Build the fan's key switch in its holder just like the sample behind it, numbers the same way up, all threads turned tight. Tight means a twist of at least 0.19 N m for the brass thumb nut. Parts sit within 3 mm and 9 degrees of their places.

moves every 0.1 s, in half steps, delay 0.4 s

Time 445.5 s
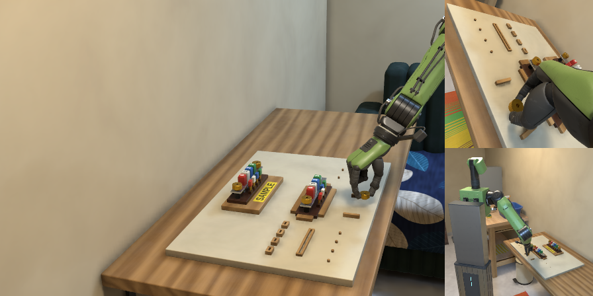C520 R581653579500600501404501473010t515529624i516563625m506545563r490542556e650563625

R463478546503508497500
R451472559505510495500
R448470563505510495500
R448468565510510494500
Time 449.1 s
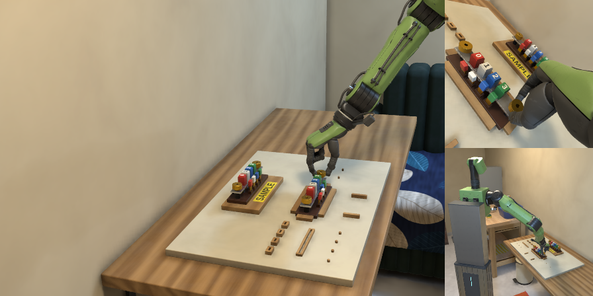C520 R559649608497600498400497497010t515529624i516563625m506546562r490543556e631551631

hold
hold
hold
R499508498502530499500t502512497i501489497
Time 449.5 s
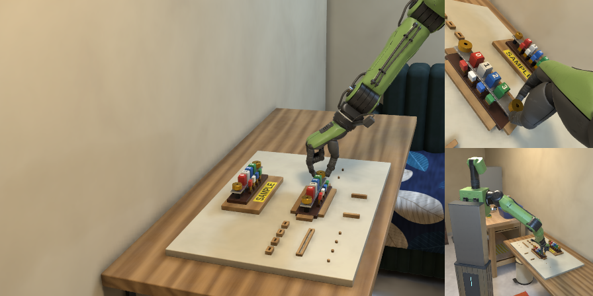C520 R558650608497600498400497497010t515529624i516563625m506546562r490543556e631551631

R499508498507562498500t502513496i502488496
R499506498506576500500
R499506498501576502500
R500506500497576505500
R500506500494576507500i501488497
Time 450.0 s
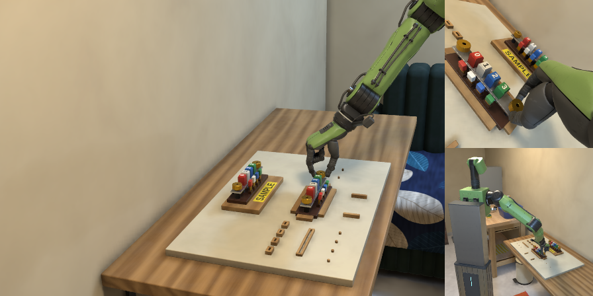C520 R559650608497600499400497505010t515530624i516563625m506546562r490543556e632553630

R502506499494576509500
R502506499493574512500
R502508499494576513500
R501508498497570512500
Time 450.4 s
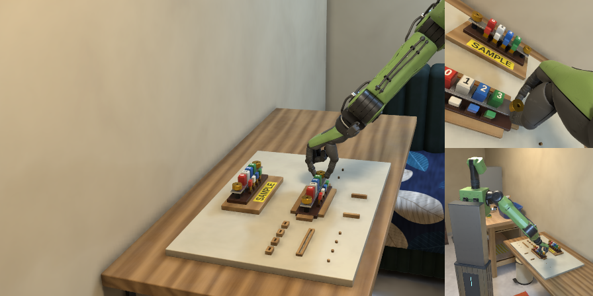C520 R559650608497600502418497557010t514530624i516563625m506546562r490543556e635564624

R501506498498544508500
hold
R499508498500504500500t504514496
hold
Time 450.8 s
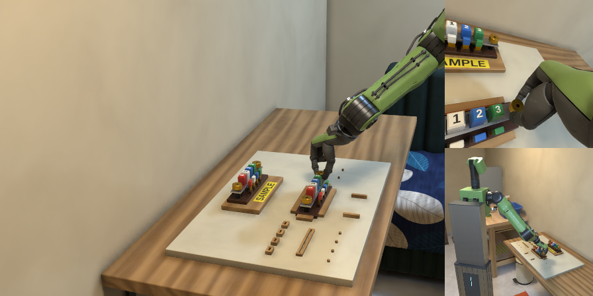C520 R559650608489599500460496592010t514529624i516562625m506546562r490543556e634573616

hold
Rt503510498i501491498
R499506498501492498500t501504499i500497499
R498504499504458493500t500499500i500501500
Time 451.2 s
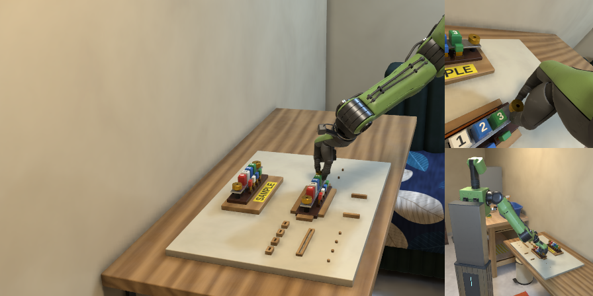C520 R559650608486599501479496598010t514529624i516562625m506545562r490543556e633577613

R496504499505424489500t500498500i500502500
R497504497508406486500t499497500i500503500
R499506496510400486500i500503500
R501506496509398490500
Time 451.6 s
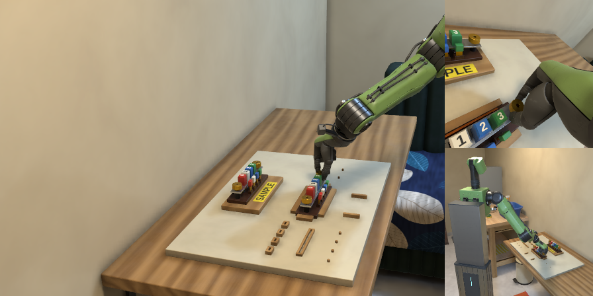C520 R559650608487599501477496597010t514529624i515563625m506545562r490543556e633576613

R501506496504400493500i500502500
R501506496503400497500i500502500m500499505r500498504
R502504499504400501500t501499500i500502500m500498507r500497506
R501504496517404505500m500498507r500497507
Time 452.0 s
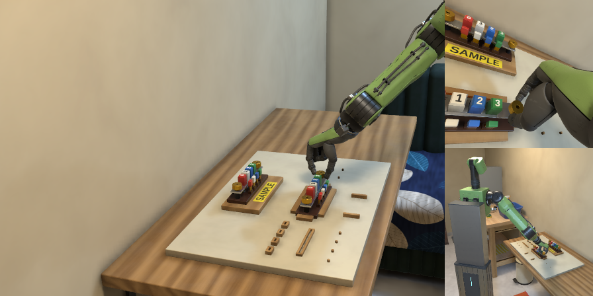C520 R558650608496600502423496564016t514525624i515566625m506546562r490543556e635565623

R500504494529414508500m500499506r500499506
R500506494523446508500m500500505
R497506497m500500502
Rm500500502r500500501
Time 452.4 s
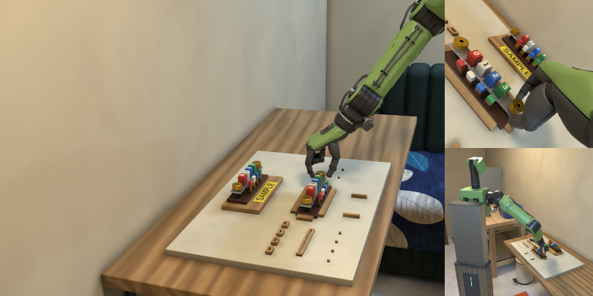C520 R559650608497600504400497495016t514525624i515569625m506544567r490541559e632552630

hold
R496506499
Rm500501501
Rt500504500i500496500
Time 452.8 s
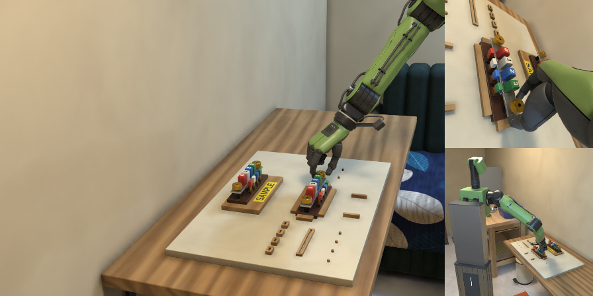C520 R559650608488598515411497454017t515524624i515569625m506543573r490540565e631551631

R494506498
Ri500495500
R494506498t500503501i500495500
Ri499500500
Rt500499500i500498499
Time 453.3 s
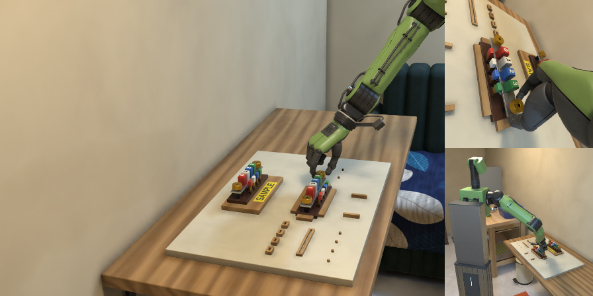C520 R559650608488598515411497455015t515526624i515568625m506544574r490540566e631550631

R494506500491520495500t501505498i501493498m500500499r500500499
R493506502475556491500t501511497i502487497m500500497r500500497
R493506502472582490500t501513496i502485496
R496506501483594495500m500500497r500500497
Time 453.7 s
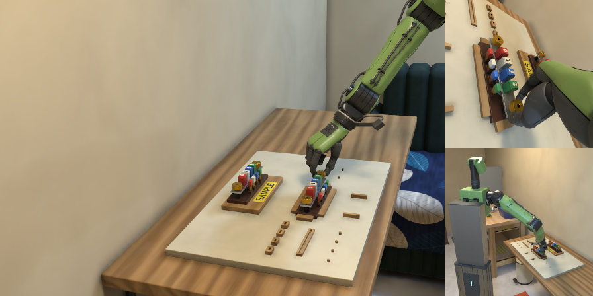C520 R559650608488598515411496455012t515528625i515566626m506544574r490540566e631551631

R498504499494600500500t503514496i502486496m500500497r500500497
R498504499497600503500m500500497
R500504500496600507500i502487496m500500497r500500497
R500504500493600511500
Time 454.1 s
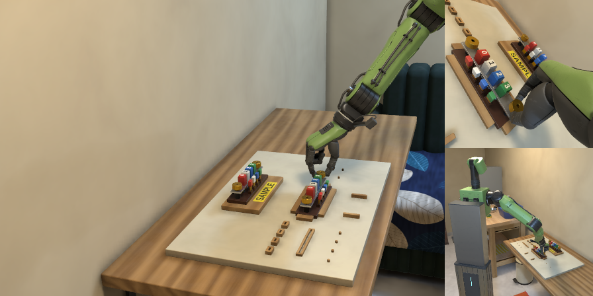C520 R558650608497600503400497498009t514529624i516563625m507544572r490540563e631551631

R502506499490600514500m500500497r500501497
R503506497491598516500
R503506497496576514500
R501506496498538506500t504514496m500500497r500501499
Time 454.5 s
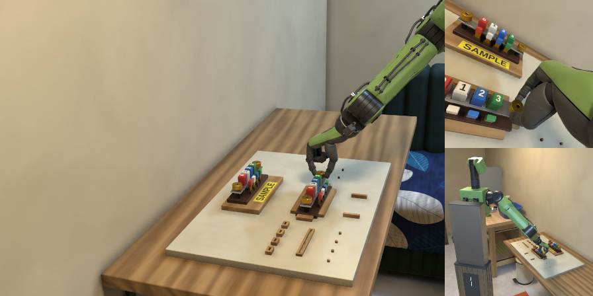C520 R558650608496600501425496566009t514529624i516562625m507544568r490540560e635564624

hold
hold
Rt503510497i501490497m500501499r500501499
R499504498500492500500t501504499i500497499m500500501r499500500
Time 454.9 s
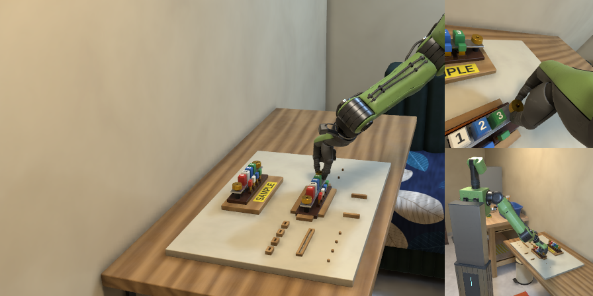C520 R559650608486599501478496597009t514529624i516562625m507544566r490541557e633576614

R499504498504458493500t500499500i500501500r500499500
R497506497506424487500t500498500i500502500r500499501
R499506498508406486500t499497500i500503500
R501506496510400486500t499497500i500504500
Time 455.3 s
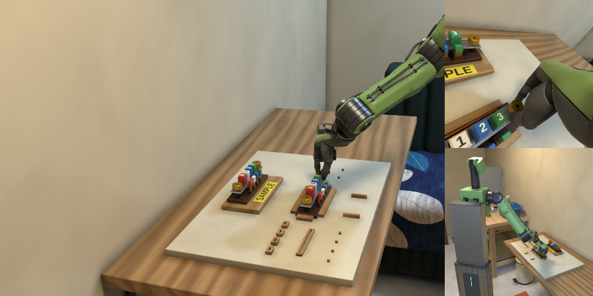C520 R559650608486599501478496597010t514529624i516562625m507545563r490542556e633577613

R501506496509398490500
R499506496504400493500t500499500i500503500m500499504r500499503
R499506496503400497500t501500500m500500506r500499506
R501506498504402501500m500499507
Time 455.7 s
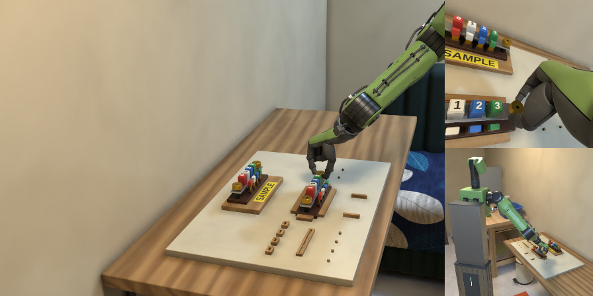C520 R558649608495600501429496571014t514525624i515565625m507544564r490541557e635568620

R501504498517404505500m499500506r500500505
R502504494531414508500m499500502r500500503
R500506494523448508500m500500502r500500503
hold
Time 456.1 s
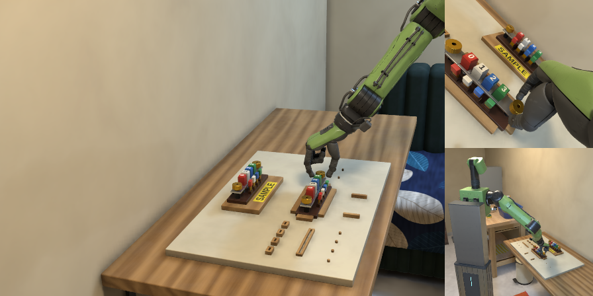C520 R558650608497600503400497504017t514524624i515569625m507543569r490540561e633555629

R494506498502498501500m500500502
hold
R496506499
Rt500504500i499496500
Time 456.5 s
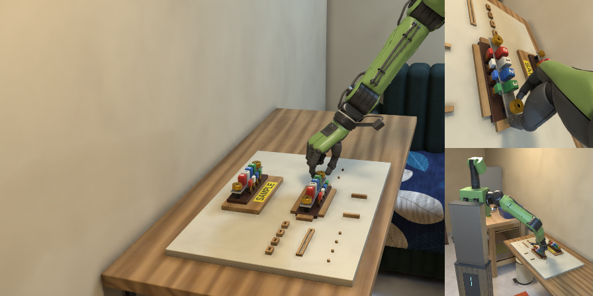C520 R559650608488598515411496455017t515524624i516569625m506543573r490540566e631551631

hold
Rt500504500i500495500
Rt500504500i500495500
Ri500499500
Rt500499500i500498499
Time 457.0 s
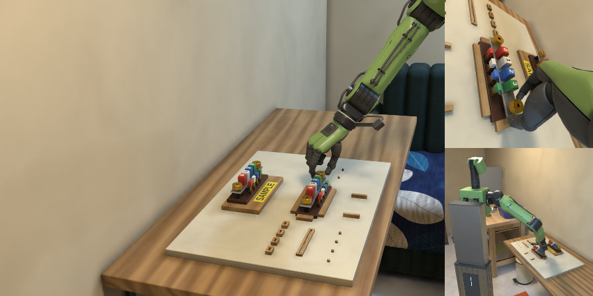C520 R559650608488598516411497455016t515525624i515569625m506543574r490540566e631551631

Rt500504499i501493498m500501499r500500499
Rt501510497i502487496m500500497r500500497
Rt501514496i502484495
Rm500500497r500500497
R496506499496506499500m500500497r500500497
R494506500483536493500m500500497
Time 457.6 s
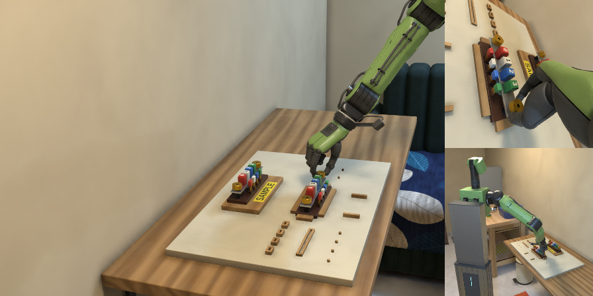C520 R559650608488598516411497455010t515529624i515565625m506544574r490540566e631551631

R493504502470570490500i502486496m500500497r500500497
R493504502475592493500t502512497m500500497r500501497
R496504501488598497500t502508498i501490498m500500497
R498504499495600503500t503504499i501495499m500500497r500501498
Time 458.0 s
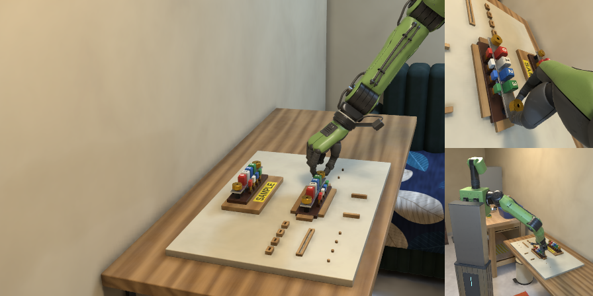C520 R559650608490599514409496459009t515530624i515564625m506544570r490540562e631551631

R500504500497600505500t503506498i501493498r500501498
R500504500494600509500t503508498i501492498m500501498
R502504501493600512500t502510497i501491497m500501498r500501499
R504504499492600514500t503512497i502490497r500501499
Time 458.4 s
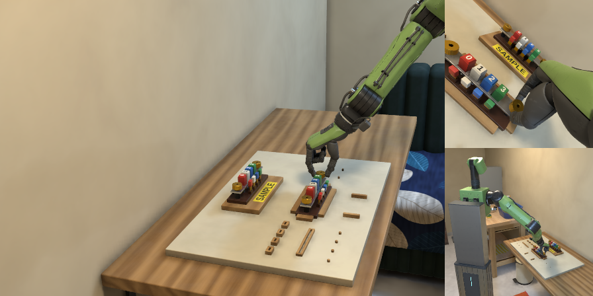C520 R558650608498600502403498525009t514530624i515563625m506544566r490541558e633555629

R505506497494592515500t503514497i502489497
R503504497497558510500t503514496i502488496
R501504496
Rt503511497i501489497
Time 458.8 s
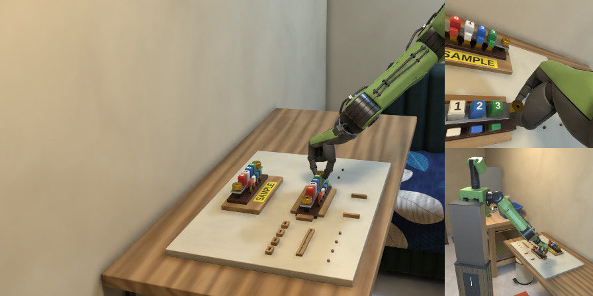C520 R558650608492600500446496584010t514529624i515562625m506545563r490542557e635569620

R501506498500500500500t503506499i500494499
Rt503505499i500496499
Rt502504499i500497499m500500501r500500501
Rt500502499i500499499m500500501r500500501
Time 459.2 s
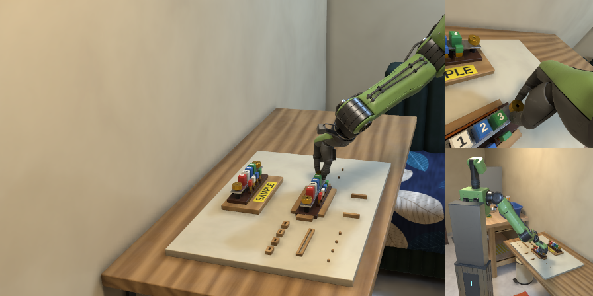C520 R559650608486599501479496598009t514530624i516563625m507545563r490543556e633576613

R501506496501492498500t499500500i500501500m500500499r500500499
R499504496502458492500t499499500i500502500m500500499r500500499
R497506497506422487500t500497500i501503500
R499506498508406486500t500497500i501503500
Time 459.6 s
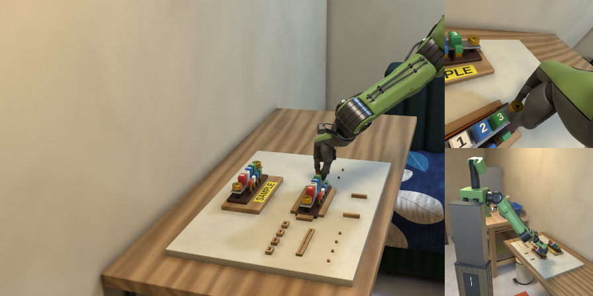C520 R559650608486599501479496598011t515528624i515563625m507545563r490543556e633576613

R499506496510402486500t500498500
R499506496509400490500i500502500m500500502r500500501
R501506496504400493500i499502500m500499506r500499505
R501506496503400497500m500498507
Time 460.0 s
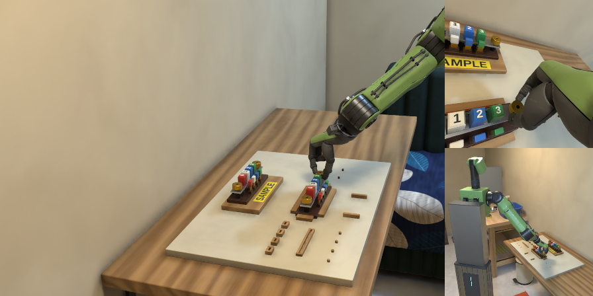C520 R558650608492600500443496582015t515525624i516566625m507545563r490543556e634572618

R501504498504400501500m500499507r500499505
R501504498517404505500m500500506r500499505
R499506496531414508500m500501504r500499505
R498506493523448508500r500499504
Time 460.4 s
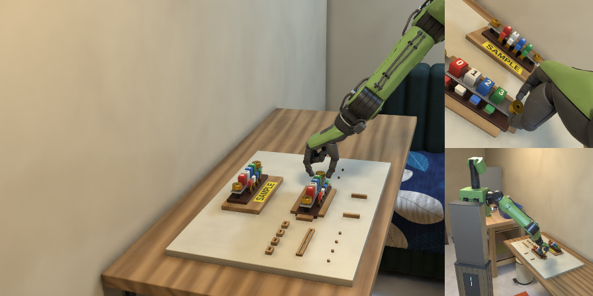C520 R558650608498600503403497522017t515524624i516569625m507544566r490542558e634558627

hold
R496506499502498501500
hold
R496506499
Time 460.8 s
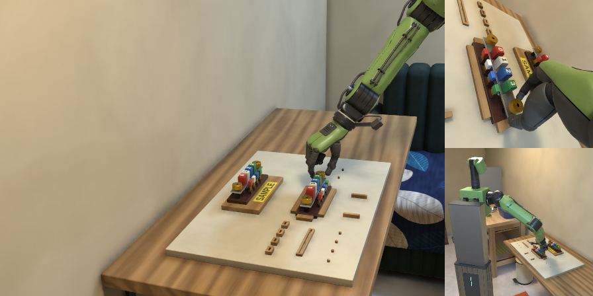C520 R559650608489598515410496457017t515524624i515569625m507543573r490541565e631551631

Rt500504500i500496500m500500501
Rt500505500
Ri500495500
Rt500504500i500495500
Rt501500500i500499500
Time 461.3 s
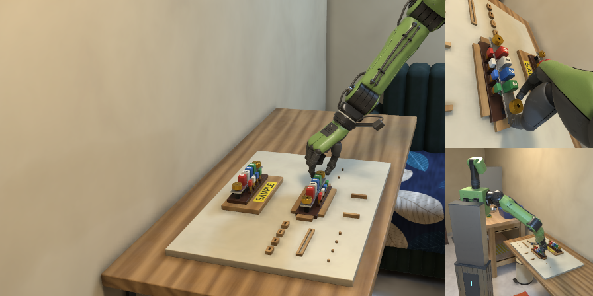C520 R559650608488598516411496455017t515524624i515569625m507544574r490540566e631551631

Rt501505498i501494498m500500499r500500499
Rt501511497i502489497m500500497r500500497
Rt501514496i502486496
Rm500500497r500500497
Rm500500497r500500497
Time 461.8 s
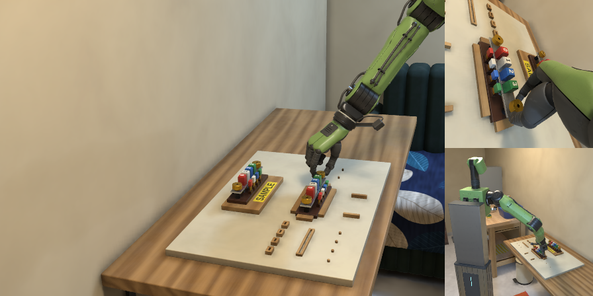C520 R559650608488598516411497455011t515529624i515565625m507544574r490540566e631551631

R496506499496506499500m500500497
R494506500483536493500m500500497r500500497
R493504502470570490500i502487496m500500497r500501497
R493504502475590493500
R496504501488598497500m500500497r500501497
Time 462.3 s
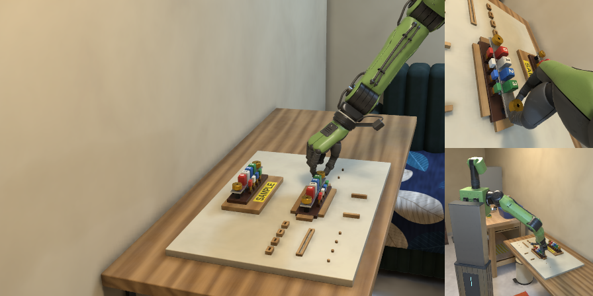C520 R559650608488598516411496455009t515530624i515564625m507544570r490541561e631551631

R498504499496602501500t503509498i501492498m500500497
R501504498497600505500t503511498i501491498r500501498
R501504498494600509500t503512497i501489497m500501498
R502504499493600512500t504514496i502488496r500501499
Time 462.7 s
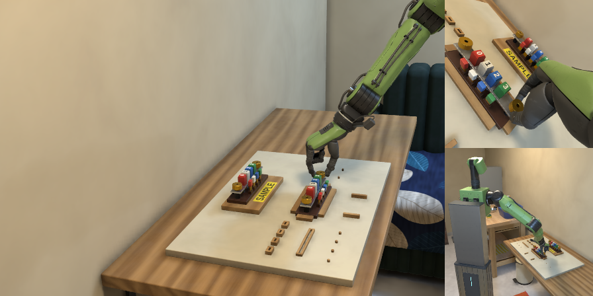C520 R558650608498600503400498507009t514530624i516563625m507544567r490541558e632552630

R504504499492600514500
R505506497494592515500t504515496i502487496
R503506497497558510500
Rt504510498i501491498
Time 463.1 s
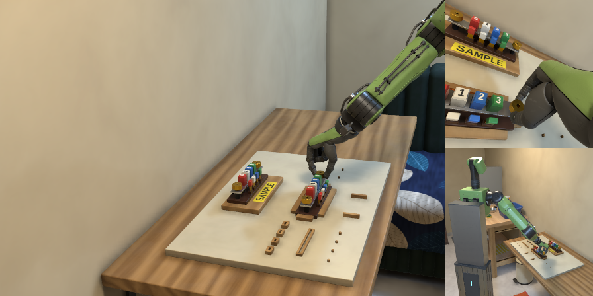C520 R558650608494600500432496573009t513530624i515563625m507544563r490542556e635566623

Rt504508498i501492498
Rt503506499i500494499r500500501
Rm500500501
Rr500500502
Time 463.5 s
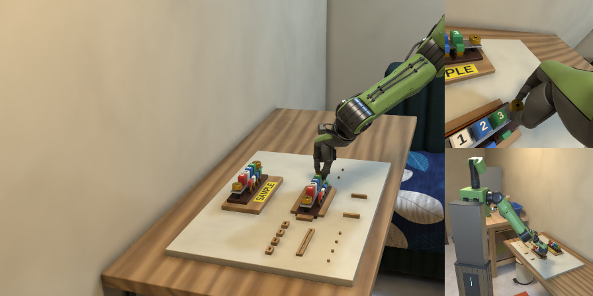C520 R559650608486599501479496598009t514531624i516564625m507545563r490543555e633576613

Rt501504499i500497499r500500501
Rt500501500i501500500m500500499r500500499
R499506498501478496500t500499500i500502500m500500499
R496506499505440491500t500497500i500503500
R496506499508412486500t500496500i500504500
R499506496510402484500
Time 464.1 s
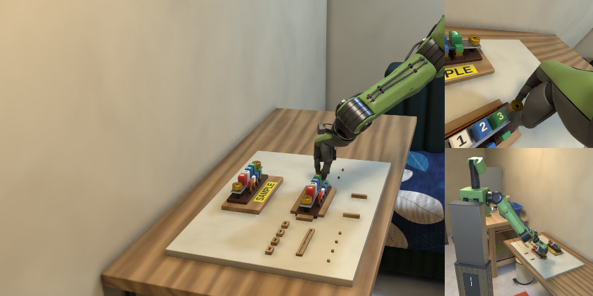C520 R559650608486599501478496598010t515529624i515564626m507545564r490543557e633576613

R499506496509400488500
R499506496506400493500m500499504r500499504
R501506496503400497500m500498507r500497506
R501506498502400499500m499498507r500498508
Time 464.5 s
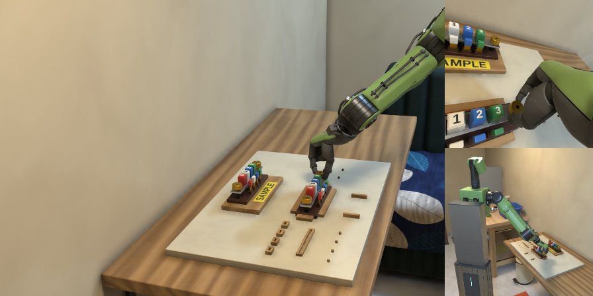C520 R558650608493600500444495583016t515525625i515567626m507545563r490543556e634570619

R501504498510402503500m499500506
R499504496525406507500m500500502r500500504
R500504494528430510500m500500502
R499506496515466504500m500500502
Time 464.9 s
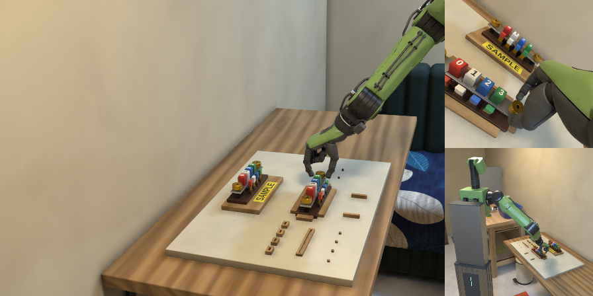C520 R558650608498600503403497522017t515524625i515569626m507543566r490541559e633557628

R497506497r500500501
R494506498500500500500m500501502
R494506498
Rt500506500i499494500
